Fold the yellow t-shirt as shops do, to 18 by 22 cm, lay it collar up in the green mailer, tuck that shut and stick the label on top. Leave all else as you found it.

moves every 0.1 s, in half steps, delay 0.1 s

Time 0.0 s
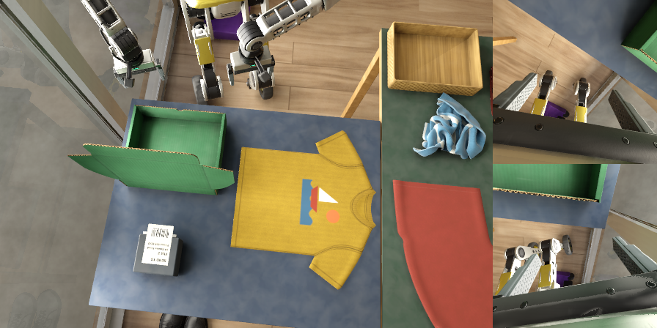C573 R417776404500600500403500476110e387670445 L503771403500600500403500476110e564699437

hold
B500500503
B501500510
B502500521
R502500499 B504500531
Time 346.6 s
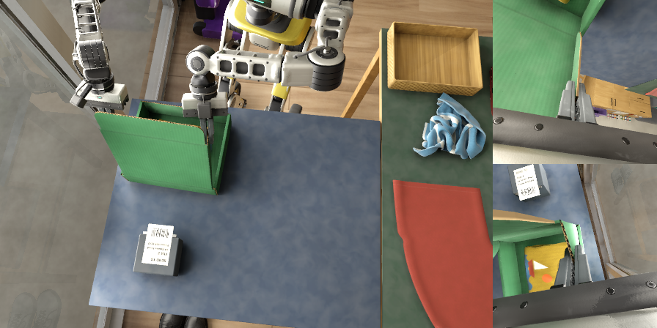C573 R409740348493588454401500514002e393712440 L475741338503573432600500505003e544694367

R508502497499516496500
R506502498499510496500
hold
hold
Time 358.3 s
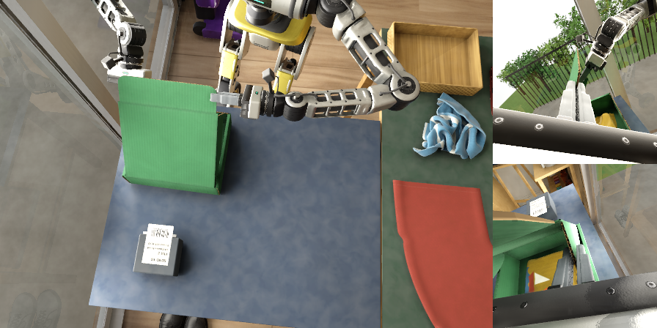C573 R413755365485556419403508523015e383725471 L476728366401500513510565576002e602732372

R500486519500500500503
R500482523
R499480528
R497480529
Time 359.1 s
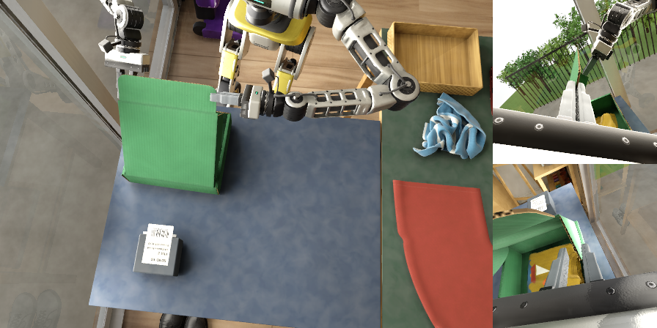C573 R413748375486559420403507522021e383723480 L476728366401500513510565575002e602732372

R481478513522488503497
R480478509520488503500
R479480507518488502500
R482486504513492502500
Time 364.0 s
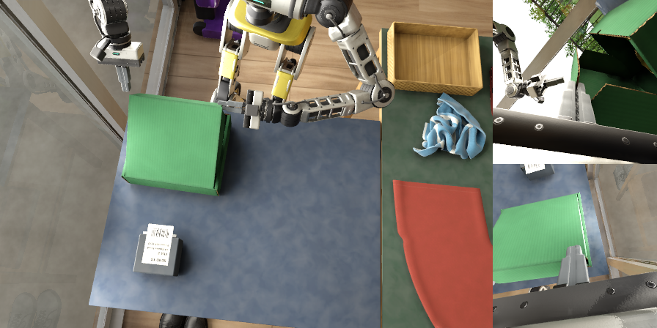C573 R418739376495587450400500509000e385713462 L478764377401500514488548413002e601771392

R544524493512500498500 L500524500473500503500
R541528496510500499500 L501522502477500502500
R539528495510500499500 L501520502482500502500
R533528497510500499500 L501518502484500502500
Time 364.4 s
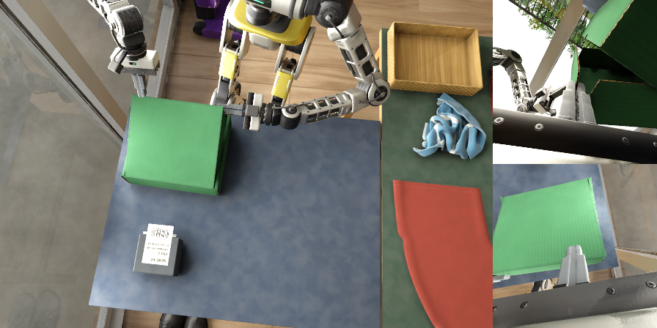C573 R428744375496591459400500510000e388712453 L478769377401500514487531406002e599775396

R527528497508500499500 L500514500485500501500
R518524498506500500500 L500510500487500500500
R514516497 L500506500492500501500
R506508500502500499500 L500504500
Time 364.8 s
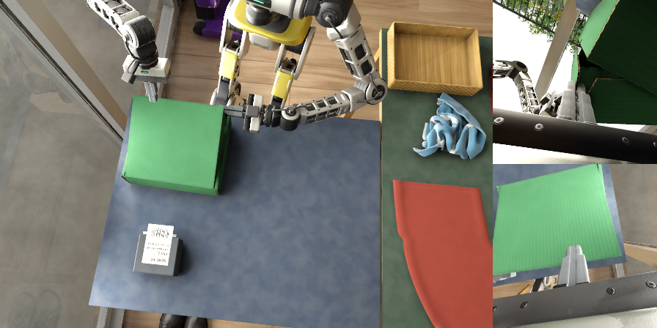C573 R434749374496594465400500510000e390712447 L478772378401500514487522403002e599778398

hold
R500500500
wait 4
R502498499 L501498502
hold
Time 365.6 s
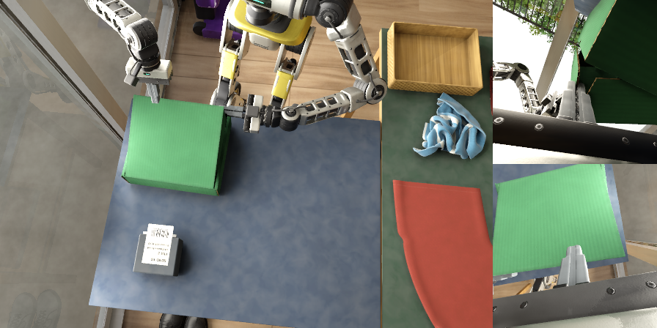C573 R434751374497594466400500510000e390713446 L478773378401500514486520403002e598778399

hold
hold
R501502502 L499500498494500500500
R501506502 L499502498492500501500
R503514503502500499500 L499506498487500500500
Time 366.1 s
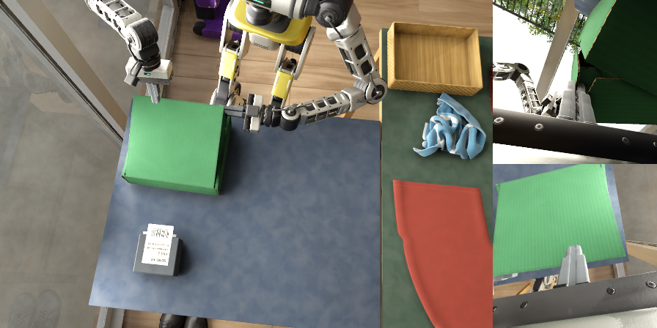C573 R435750374497594466400500510000e390713446 L478773378401500514487519403002e599778399

R506518504504500499500 L499508498485500501500
R510524503504498499500e502500495 L500514500485500501500
R510526503504498501500 L500516500485500501500
R508524506 L500516500487500500500
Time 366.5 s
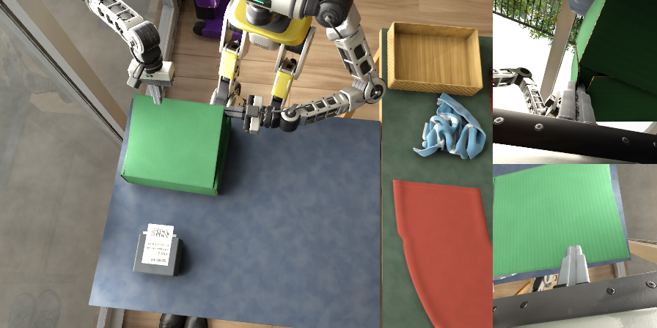C573 R436754374497595467400500509000e390713446 L478774378401500514486511402002e598779400

R508518504502500499500 L499512498489500500500
R505510502 L500508500
hold
hold
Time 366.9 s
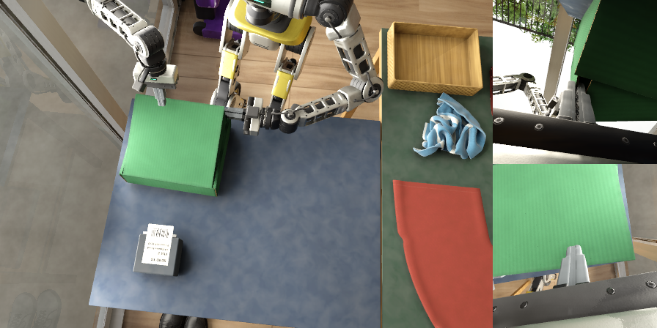C573 R437758375497595469400500509000e390714445 L478777378401500514486505401002e597780402

hold
R501504497502500499500 L500502500496498499500
R504510494504500501500 L500506500
R509518490506500500500 L499508498496498499500
R514524486508502499500 L500510500494500500500
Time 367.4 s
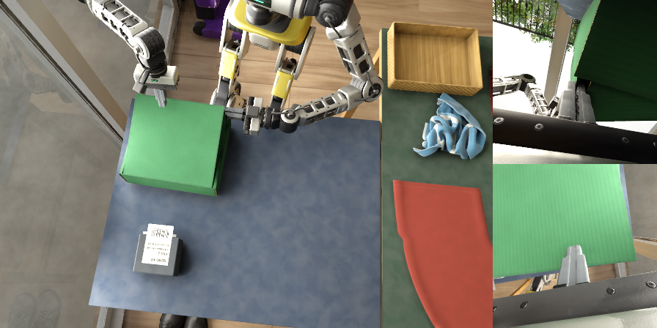C573 R438759375497595470400500509000e391715444 L478777378401500514486504401002e597781402

R516530484508502499500 L500512500
R518534485508500499500 L499514503496498499500
R514534486508500499500 L499514504
R511530488 L501512504
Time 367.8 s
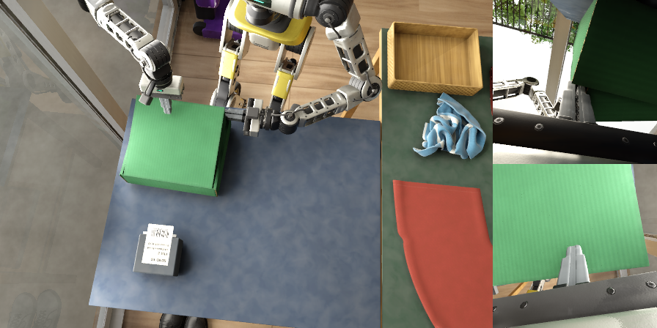C573 R441765372498597476400500510000e394717438 L478780378401500514486502401002e596782404

R509522490502500499500 L501508502499500498500
R507516495502500499500 L501506502
hold
R500502500
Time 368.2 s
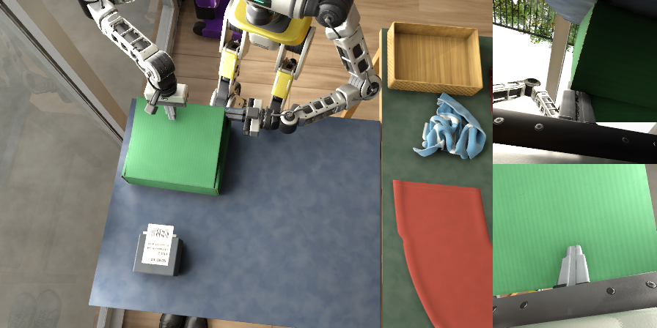C573 R443770370498598479400500510000e396719434 L478781378401500513487502401002e596782405

hold
L500502500
hold
R500500500
hold
R500506500 L501500502
R502510499500498500500 L501500502499500498510
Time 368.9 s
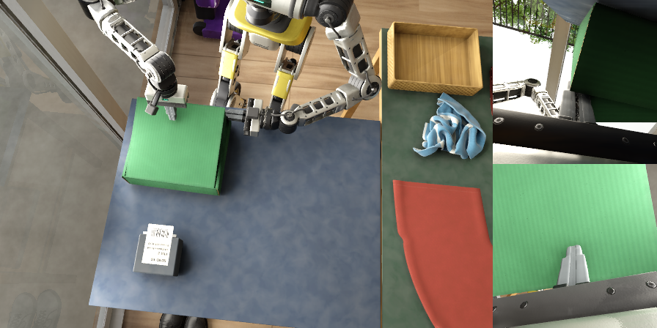C573 R443770369498598479400500510000e396719434 L478782378401500513487502401002e596783405

L501500504506502498507
R503506501 L501500502510502499500
L505502502
L511502500
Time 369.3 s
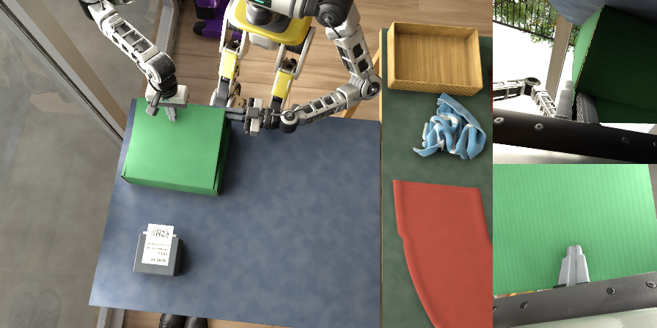C573 R443771369498598479400500509000e396719434 L478781379401500514486506401008e597782405

L525502498
L540500494
L561494491
L571492490
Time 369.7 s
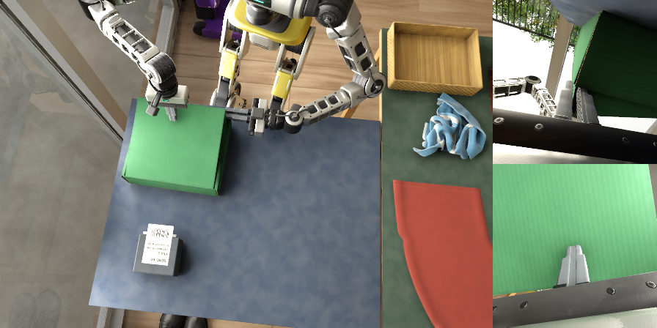C573 R443772369498598479400500509000e396720434 L483782379401500514486507401008e600781407

L549494494
hold
hold
hold
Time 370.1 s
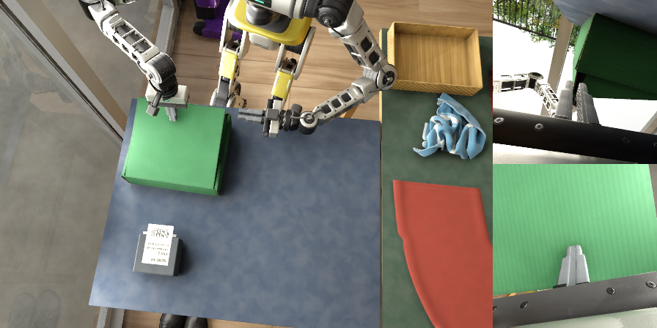C573 R443772369498598479400500509000e396720434 L493780377401500514486507401008e607777410

hold
hold
L500502500
hold
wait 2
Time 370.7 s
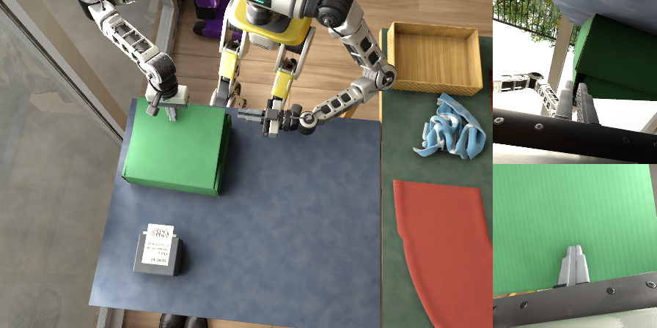C573 R443772369498598479400500509000e396720434 L493781377401500514486507401008e607777410

R501504502502500499500
R501510502504500499500
R499514503
R499514503504500501500
R499514503504502501500
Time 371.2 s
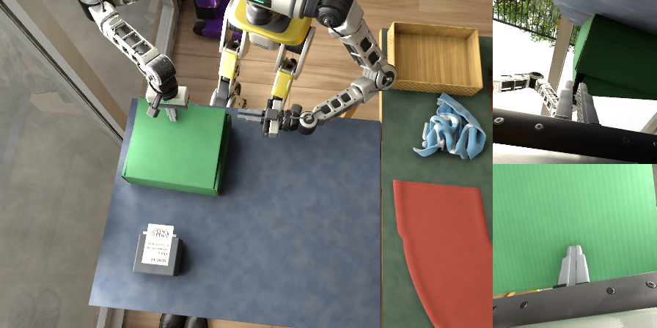C573 R443773370499598481400500509000e396720434 L493781377401500514486507401008e607777410

R499514503504502501500
R501512502504500499500
R501512502504500499500
R501514502504500501500
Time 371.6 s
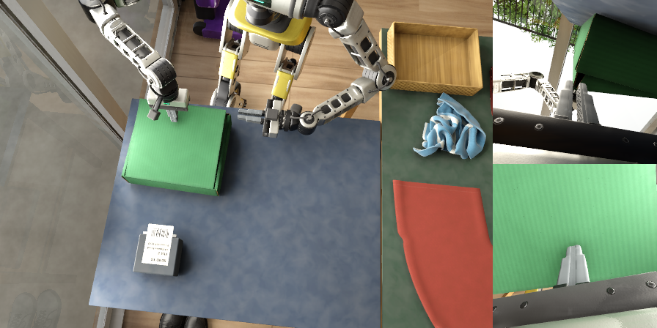C573 R443776370499599484400500510000e397721433 L493781377401500514486507401008e607777410

R501514502504500501500
R501514502504500501500
R501512502504500499500
R501512502504500499500
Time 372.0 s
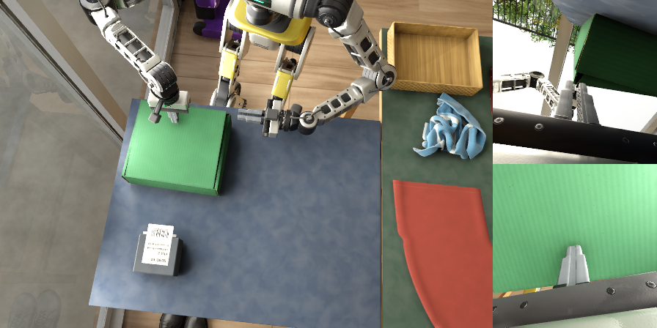C573 R444778371499599487400500510000e397722432 L493781377401500514486507401008e607777410

R499512503504500499500
R499514503504500501500
R499514503504500501500
R501514502506500500500
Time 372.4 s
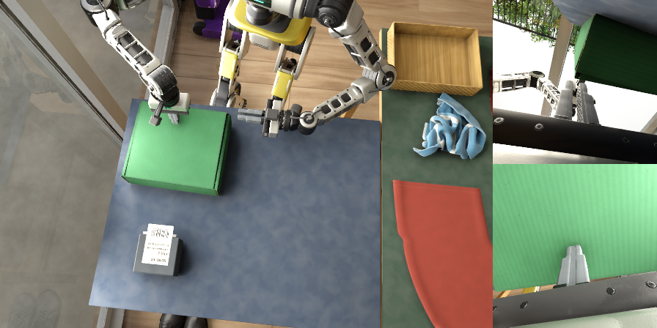C573 R444781371499600490400500510000e398723432 L493781377401500514486507401008e607777410

R501512502506500498500e502500495
R500512500506500498500e504498494
R500512500504500501500
R500512500
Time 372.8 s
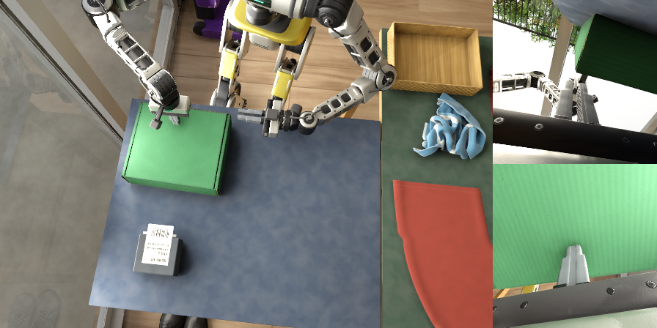C573 R444783371500600495400501510000e398724431 L493781377401500514486507401008e607777410

R500510500
R500508500
R500508500
R500508500
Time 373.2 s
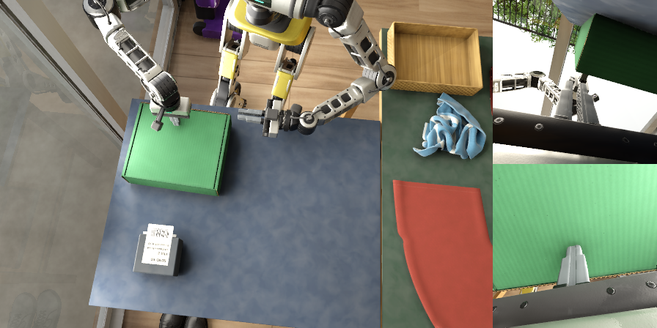C573 R444785371499600495400500510000e399724430 L493781377401500514486507401008e607777410

R500506500
R500508500
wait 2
R500506500 L503498497506500498500
R500502500 L504496494511498496500
R500498500 L508492493518496496500
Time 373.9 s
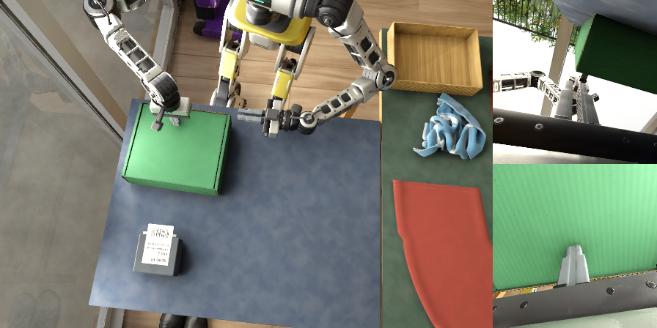C573 R444785371499600495400500510000e399725430 L493781377401501514486508401008e607777410

R500494500 L510490492522496497503
R500488500 L511488490528496495500
R497484499497500499500 L513486489531496491500
R497482499 L512484487533494491500
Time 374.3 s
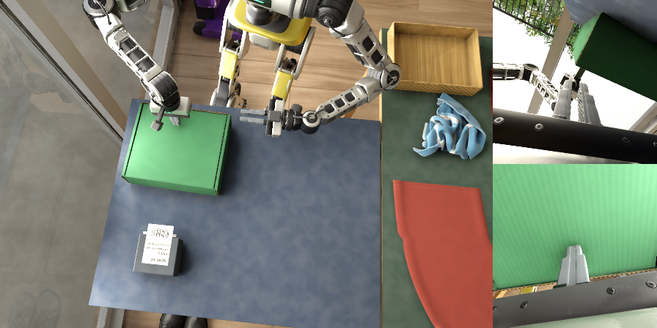C573 R444784371499600495400500510000e398724430 L495778375401503511490527404011e611772408

R498484501 L512486487532494493504
R500484500 L512486485532494493500
R500484500498498501500 L512486485532494493500
R499484498 L512488485533494493500
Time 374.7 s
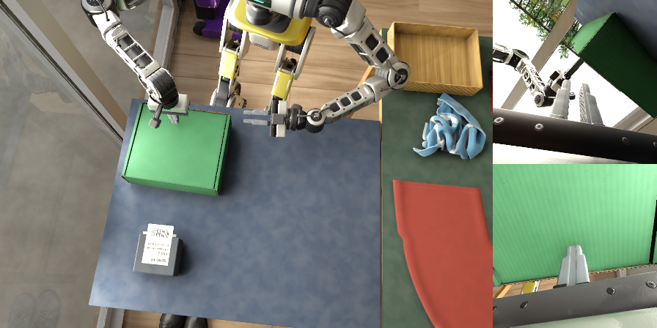C573 R443781371500600494400500510000e398723431 L498776373401506508495547412015e614767405

R497484499 L510488486533494493500
R496484499498500501500 L509488484532494493500
R494484500 L509488482532494493504
R493486498496500499500 L509490482532494493500
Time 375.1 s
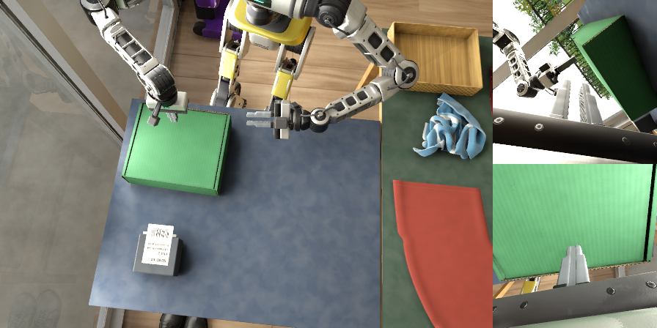C573 R443777371499600493400500509000e398721431 L500773369401509506502567426015e617760402

R490486497496502499500 L508490480532494493500
R489484498496500499500 L506490481533496493500
R487482498496500501500 L506490481533496491503
R485484499496500501500 L507490478531494491500
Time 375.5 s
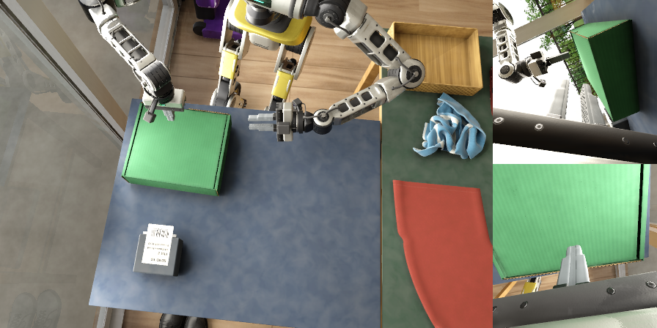C573 R441774371500599490400501509000e397720433 L502771365401514505509582444019e618754398

R482484498496500501500 L507490478532494493500
R480484497496500499500 L505492479533494493500
R480484497 L505492477533494493500
R478486497496500501500 L504492475532494493500
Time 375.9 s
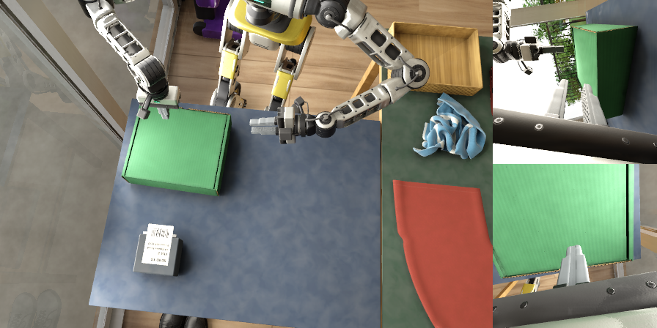C573 R437770370499599487400500509000e395719436 L503769361402518504516593466022e619749395

R478484497496500501500 L504492475532494493503
R480486497496500499500 L505492477529496492500
R482488496 L503492480525496493500
R484492497498500501500 L501496485520496495500
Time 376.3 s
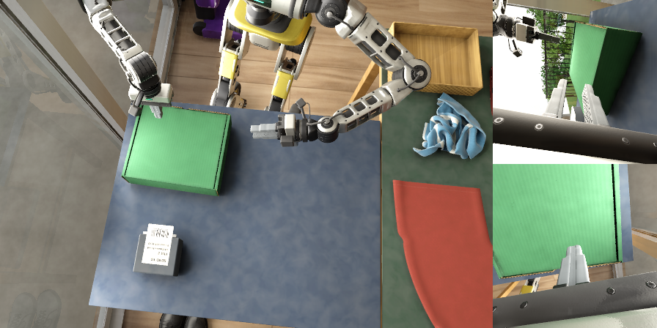C573 R433767370499599484400501509000e393718438 L504767356403523505522597488025e618746392

R491492499 L500498489514498497500
R496496499
hold
hold
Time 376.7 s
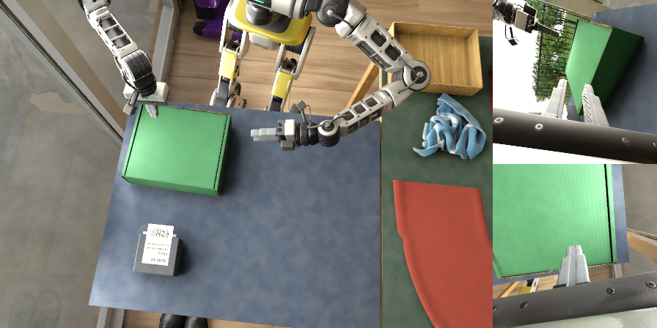C573 R430766369499599483400500509000e393718439 L504766353403524506524597499025e617745390

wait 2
B501500501
B510500507
B525500517
B540501527
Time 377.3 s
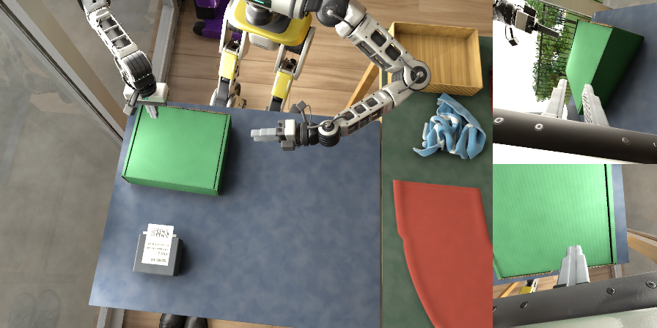C573 R431765368499599483400500508000e393718437 L504766353403524505524597499025e617745390

L501504496 B548502533
B547502533
B537501526
B521500515
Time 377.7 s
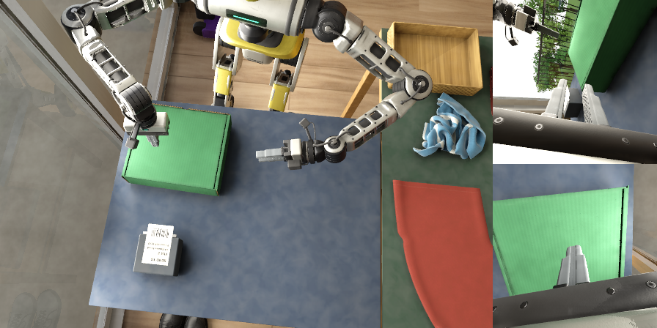C573 R433766343500599483400500499000e389718410 L508766335403524497524597501025e617745382

hold
hold
hold
L499500498
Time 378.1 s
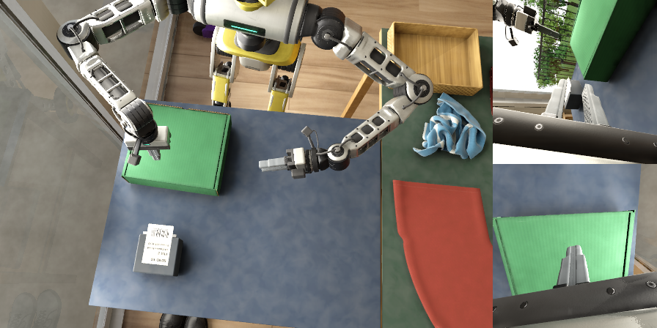C573 R435766337501599483400500497000e389718401 L510766330403524494524597502025e617745380

hold
hold
L499500498
L493502492
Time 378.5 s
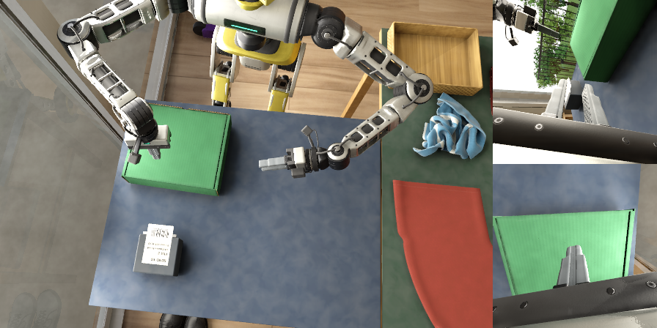C573 R435766337501599483400500497000e389718402 L510766330403524494524597502025e617745380

L484504484500498500500
L474508475
L467512465499496503500
L458514460
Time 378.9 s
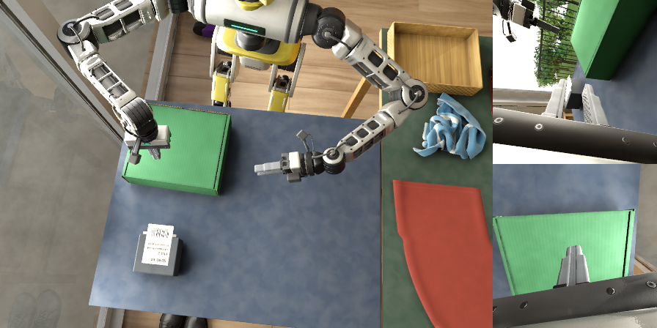C573 R434766337501599483400500497000e389718402 L505768325403524493523597502025e613750375

L453516455501496502500
L448516455501496502500
L448518455499494503500
L448518455498494501500
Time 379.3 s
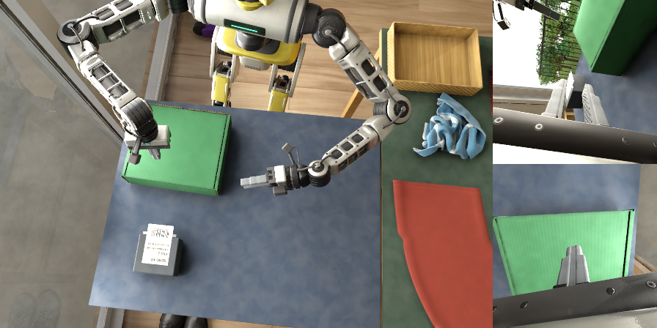C573 R434766337501599483400500497000e389718402 L495771316403522491522598503025e605755369

L447518457498494501500
L445516458501494502500
L446518460501494502500
L446520460499494503500
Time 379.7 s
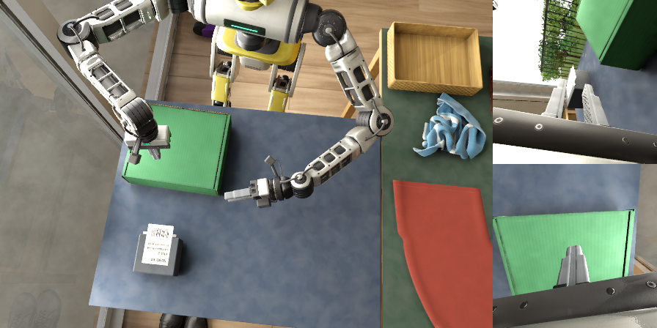C573 R435766337501599483400500497000e389718402 L484774307403521487521598503025e593760362

L446520460499494503500
L444522460499494503500
L444522460499494503500
L443522463499494503500
